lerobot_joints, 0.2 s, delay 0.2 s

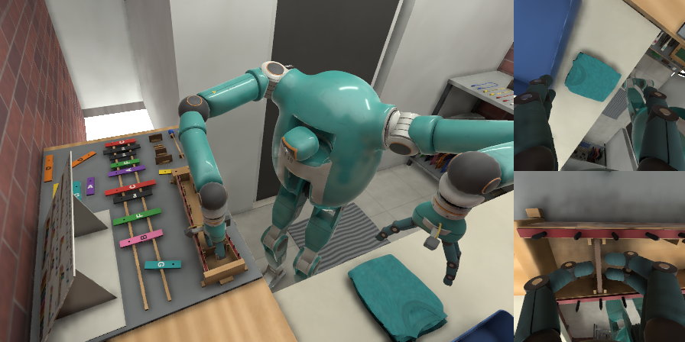R joints 90 32 -88 76 -87 75 -3, 495 -48 862, -2 -1 -100, -42 -91 1, 14, tips 0 -16 129, 12 15 130, -12 15 130. L joints -26 118 45 107 -62 90 -61, 339 403 1114, 0 0 -100, 0 -100 0, 126, tips 0 75 145, 12 -74 147, -12 -74 147. Torso joints 487. Base. Camera 872 348 1646, -62 -44 -65, -63 77 8
{"right_j1.pos": 89.9, "right_j2.pos": 31.8, "right_j3.pos": -87.5, "right_j4.pos": 76.4, "right_j5.pos": -87.4, "right_j6.pos": 75.0, "right_j7.pos": -2.8, "right_grip.pos": 11, "right_thumb_x.pos": 0.0, "right_thumb_y.pos": -16.0, "right_thumb_z.pos": 128.9, "right_index_x.pos": 11.5, "right_index_y.pos": 15.3, "right_index_z.pos": 130.4, "right_middle_x.pos": -11.5, "right_middle_y.pos": 15.2, "right_middle_z.pos": 130.2, "left_j1.pos": -25.8, "left_j2.pos": 118.2, "left_j3.pos": 44.8, "left_j4.pos": 107.4, "left_j5.pos": -62.2, "left_j6.pos": 90.5, "left_j7.pos": -61.4, "left_grip.pos": 100, "left_thumb_x.pos": 0.0, "left_thumb_y.pos": 75.1, "left_thumb_z.pos": 145.4, "left_index_x.pos": 11.5, "left_index_y.pos": -74.1, "left_index_z.pos": 146.5, "left_middle_x.pos": -11.5, "left_middle_y.pos": -74.1, "left_middle_z.pos": 146.5, "t1.pos": 487.2, "forward.pos": 0.0, "left.pos": 0.0, "turn_left.pos": 0.0}

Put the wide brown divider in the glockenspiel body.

{"right_j1.pos": 92.9, "right_j2.pos": 34.1, "right_j3.pos": -85.8, "right_j4.pos": 78.9, "right_j5.pos": -85.2, "right_j6.pos": 78.0, "right_j7.pos": -2.2, "right_grip.pos": 11, "right_thumb_x.pos": 0.0, "right_thumb_y.pos": -15.6, "right_thumb_z.pos": 128.9, "right_index_x.pos": 11.5, "right_index_y.pos": 14.9, "right_index_z.pos": 131.0, "right_middle_x.pos": -11.5, "right_middle_y.pos": 15.4, "right_middle_z.pos": 130.1, "left_j1.pos": -25.8, "left_j2.pos": 118.2, "left_j3.pos": 44.8, "left_j4.pos": 107.4, "left_j5.pos": -62.2, "left_j6.pos": 90.5, "left_j7.pos": -61.4, "left_grip.pos": 100, "left_thumb_x.pos": 0.0, "left_thumb_y.pos": 75.2, "left_thumb_z.pos": 145.4, "left_index_x.pos": 11.5, "left_index_y.pos": -74.1, "left_index_z.pos": 146.5, "left_middle_x.pos": -11.5, "left_middle_y.pos": -74.1, "left_middle_z.pos": 146.5, "t1.pos": 487.3, "forward.pos": -0.3, "left.pos": -0.2, "turn_left.pos": 0.0}
